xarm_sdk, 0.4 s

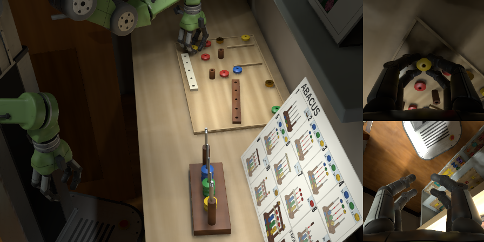R 168 -185 65, 0 0 -100, 46 89 0, 30, tips 18 -23 146, 18 23 147, -18 23 147, -18 -23 147. L 302 572 21, 0 0 -100, 51 86 0, 11, tips 19 14 145, 18 -13 145, -18 -11 145, -18 13 145. Base. Camera 721 -854 982, -24 71 -66, 96 29 -4
right.set_servo_cartesian([167.6, -184.8, 64.6, -180.0, 0.1, 152.9])
right.set_gripper_position(200)
right.move_thumb(18.4, -22.9, 146.4)
right.move_index(18.4, 22.7, 146.7)
right.move_middle(-18.4, 22.7, 146.7)
right.move_ring(-18.4, -22.8, 146.7)
left.set_servo_cartesian([301.7, 572.2, 21.4, -179.9, -0.1, 149.5])
left.set_gripper_position(72)
left.move_thumb(18.5, 14.1, 145.3)
left.move_index(18.4, -12.6, 145.0)
left.move_middle(-18.4, -11.0, 145.0)
left.move_ring(-18.4, 12.8, 144.7)
base.move(0.0, 0.0, 0.0)

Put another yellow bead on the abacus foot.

right.set_servo_cartesian([167.8, -184.6, 64.6, -180.0, 0.0, 152.9])
right.set_gripper_position(203)
right.move_thumb(18.4, -23.4, 146.7)
right.move_index(18.4, 23.4, 146.9)
right.move_middle(-18.4, 23.4, 146.9)
right.move_ring(-18.4, -23.4, 146.9)
left.set_servo_cartesian([302.1, 570.5, 22.4, -179.9, 0.0, 149.5])
left.set_gripper_position(0)
left.move_thumb(18.4, 4.0, 141.8)
left.move_index(18.4, 1.7, 139.6)
left.move_middle(-18.4, 2.0, 140.0)
left.move_ring(-18.4, 0.4, 140.2)
